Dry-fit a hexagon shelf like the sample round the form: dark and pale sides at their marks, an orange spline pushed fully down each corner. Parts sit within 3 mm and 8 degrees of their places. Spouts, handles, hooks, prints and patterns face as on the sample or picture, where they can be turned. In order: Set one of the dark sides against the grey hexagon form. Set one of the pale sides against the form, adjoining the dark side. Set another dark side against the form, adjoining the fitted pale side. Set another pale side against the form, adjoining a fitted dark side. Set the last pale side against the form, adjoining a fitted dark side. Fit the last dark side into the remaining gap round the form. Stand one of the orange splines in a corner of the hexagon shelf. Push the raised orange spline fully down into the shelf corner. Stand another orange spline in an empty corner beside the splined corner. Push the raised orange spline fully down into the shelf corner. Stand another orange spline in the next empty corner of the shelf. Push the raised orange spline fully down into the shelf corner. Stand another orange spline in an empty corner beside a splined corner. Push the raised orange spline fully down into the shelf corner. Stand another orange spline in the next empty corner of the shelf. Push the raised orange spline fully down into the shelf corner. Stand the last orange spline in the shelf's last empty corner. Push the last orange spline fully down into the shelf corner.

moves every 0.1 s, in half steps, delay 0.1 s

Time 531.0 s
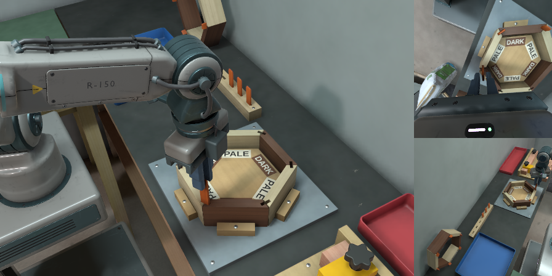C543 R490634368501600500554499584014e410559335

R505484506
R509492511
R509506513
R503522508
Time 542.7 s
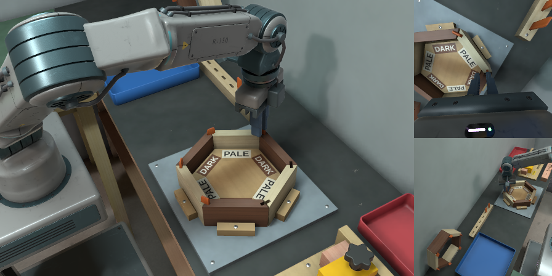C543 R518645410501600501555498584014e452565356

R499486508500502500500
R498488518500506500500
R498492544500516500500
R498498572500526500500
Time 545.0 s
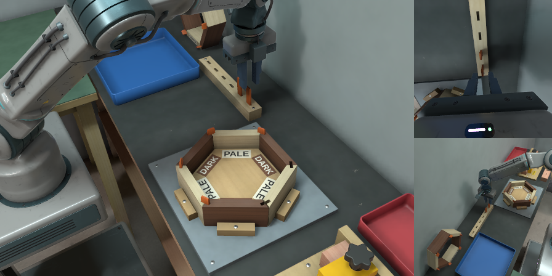C543 R516645452500600501589499545024e464562385

R500522500
R500516500
hold
hold
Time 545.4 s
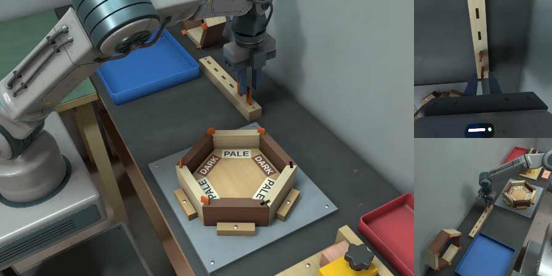C543 R516649452500600501589499545024e465564385

hold
R500500500500500500476
hold
hold
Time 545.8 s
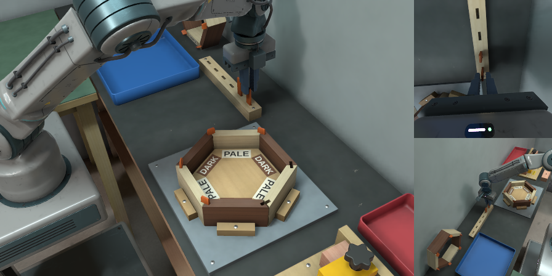C543 R516649452500600501589499545004e465564385

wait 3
R500490500
R500476500
R500444500
R500420498
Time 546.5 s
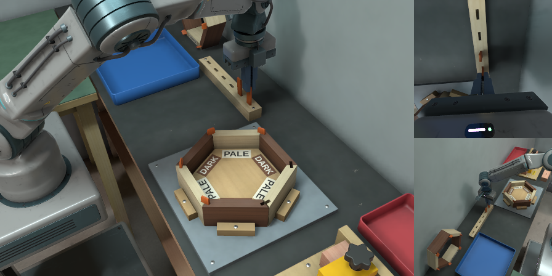C543 R516647452500600501589499545004e464563385

R500412496
R503422490500502500500
R509450467498508500500
R515478439500516500500
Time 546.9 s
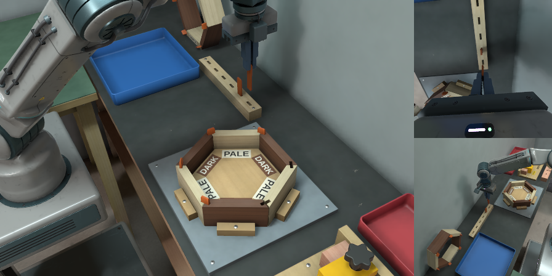C543 R516632451500600501589499545004e459558385

R524494406500522500500
R528498384500528500500
R531500372500530500500
R533502370500530500500
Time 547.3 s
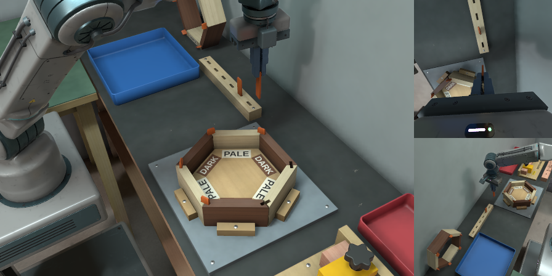C543 R520627437501600501594499534004e454555377

R533502370500530500500
R531500374500530500500
R528498380500528500500
R525500392498526500500
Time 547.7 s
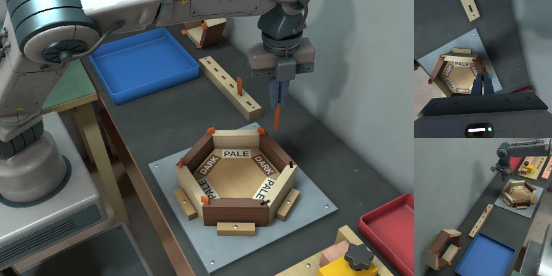C543 R528627406501600501600499510004e450556366

R519506421498520500500
R512508453500512500500
R506514480
R502518494
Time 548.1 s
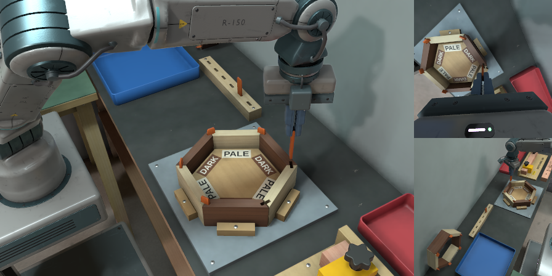C543 R532628389501600501600499495004e449558361

R500514502
hold
hold
hold
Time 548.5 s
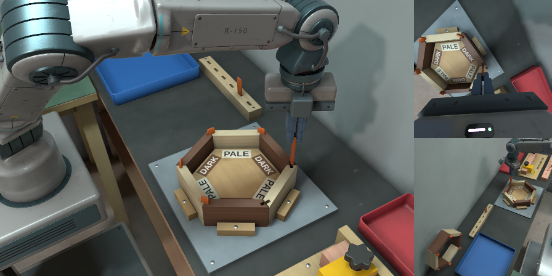C543 R532631389501600501600499495004e449559360

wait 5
R500506500
R500512500498500502500
R500516500
R500516502500500500500
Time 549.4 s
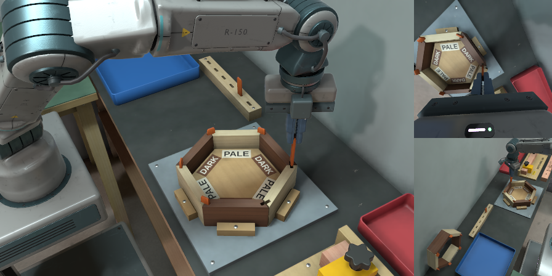C543 R532632389500600501600500495004e450560360

R500514500
R500512500
R500508500
hold
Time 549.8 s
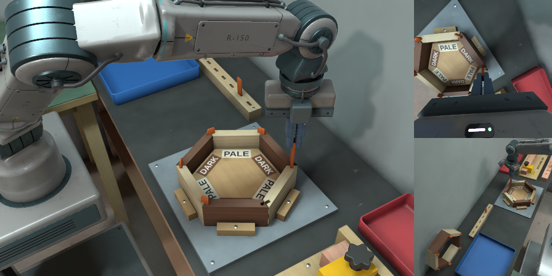C543 R532635389500600501600500495004e450561360

hold
R500502500500500500510
hold
R500498500
